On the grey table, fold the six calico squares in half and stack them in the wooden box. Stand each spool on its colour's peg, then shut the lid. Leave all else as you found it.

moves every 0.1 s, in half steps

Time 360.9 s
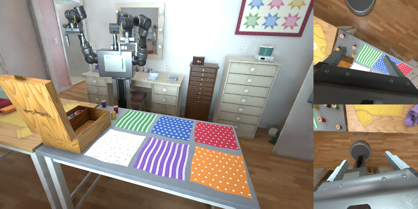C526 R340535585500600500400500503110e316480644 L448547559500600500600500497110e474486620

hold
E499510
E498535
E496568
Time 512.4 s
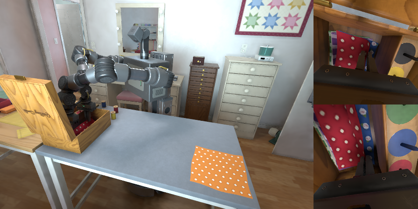C526 R391642473499600496404500527010e371544526 L380642431495598483404500527014e440549437

hold
hold
hold
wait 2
R497500500 L499500502
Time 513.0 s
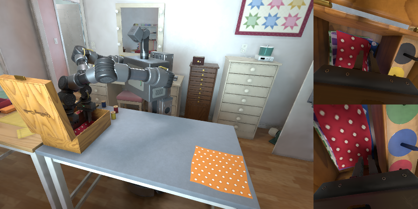C526 R391642473499600496404500527015e371544526 L380642431495598483404500527015e440549437

R493500502 L493500502
R489500504 L489500504500498500500
R488500503 L486500505
R490484503 L489484504
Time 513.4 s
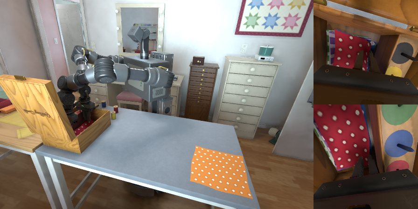C526 R389642473499600496404500527015e371544527 L378642431495598483403500526015e438550439

R496456502 L494456501
R499434502 L500434500
R502430501500498503500 L502430501
R502432501e516450512 L502432501
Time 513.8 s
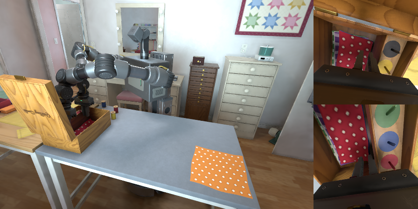C526 R389631473499600496404500526015e371537530 L377631431495598483403500526015e439543440

R501436498500500500500e516452512 L500434500
R504436498 L503436500
R508436499 L508436499
R520438497 L521440496
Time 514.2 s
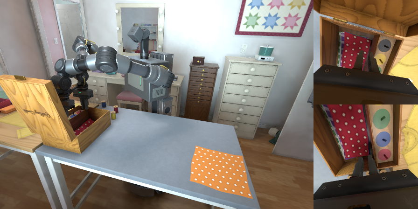C526 R389619473499600496404500526015e374528532 L378618431495598483403500526015e442535442

R533444493 L533446493
R546454490 L545452491
R551460489 L551458489
R550468491 L549466489
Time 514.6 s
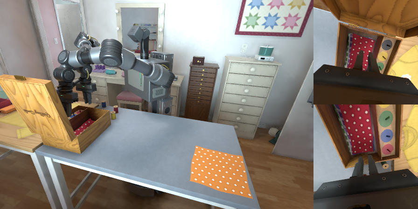C526 R397609471499600496404500526015e379523532 L386609430495598483403500526015e450527437

R538474494 L539476492
R525484497 L526486495
R511494499 L511494499
hold
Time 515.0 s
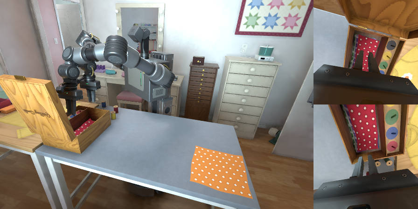C526 R403605471498600496404499527015e383521530 L392605429495598483403500526015e455524433

hold
hold
R495498504500498500530 L502500504500494500540e497492510
R488496506500496500500 L504500505500486500540e496488515
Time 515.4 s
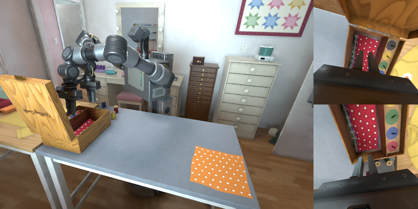C526 R403605471499600496403500526018e383521530 L392605429495598483403500525015e455523434

R480492510501494498500 L504502508500476500540
R476492512503494500500e496488515 L505502509500468500540e490496513
R473492512503492500500 L505506509500464500540e487500513
R475492513502492501500 L507506510500464500500e489498514
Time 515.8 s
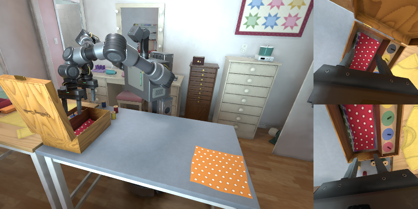C526 R398604473499600498402500522045e381519533 L392606430499598483400500505069e453522437

R473492515500492500500 L509508512501464498500
R473492515503492500500 L507506513501466498500
R475494513503492500500 L506508512500466500500
R476494512503492500500 L507510513500466500500e486524495
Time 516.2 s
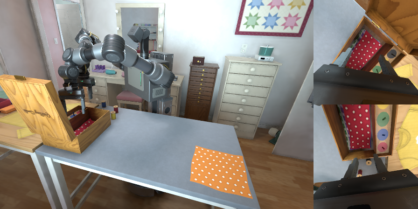C526 R393602475500600499401500516045e380518536 L394607433503599483402500481080e451524438

R477496513501492498500 L509510512498464499500
R477496513501492498500 L507512513500464500500
R476498514502492501500 L506512515500464500500
R476498514502494501500 L508512516500464500500e491506505
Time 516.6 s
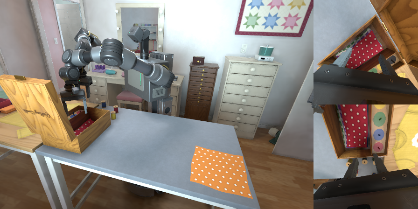C526 R388601478500600500401500510045e377517539 L395609435508598484410500457080e449528437

R479498514502494501500 L508512516500466500500e491498511
R477500513500492500500 L509514517500466500500e493496512
R476500514500492500500 L510516520500466500500e493498509
R475500516500492500500 L509520522501464498500e495498509
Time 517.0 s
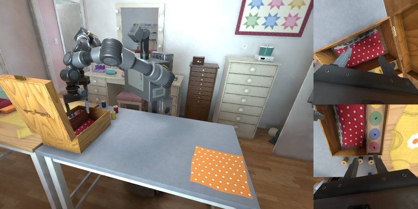C526 R384601481500600500400500505045e375517542 L397612439511598487423500437080e448528439

R475498516500492500500 L508522522500464500500e494498508
R476500514500492500500 L509524522500464500500e495500506
R477500513500492500500 L510524520500466500500e496502505
R480500513500492500500 L510526520500466500500e496506502
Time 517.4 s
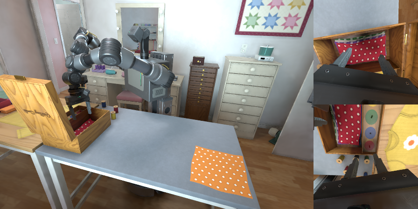C526 R379601484500600500400500500045e373516545 L398617443514598490441500419080e447527440

R481500511500492500500 L508526519500464500500e495512496
R484498511500492500500 L508526516502464501500e495518491
R488500509500492500500 L506528512502464501500
R491500505500494500500 L505530509500468500500
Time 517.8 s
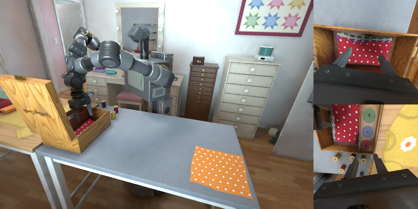C526 R376601486500600500400500494045e372516547 L400622446516598494462500407080e446531439

R495500504500494500500 L505544506500476500500
L504562501500488500500
L504576501
L503578500
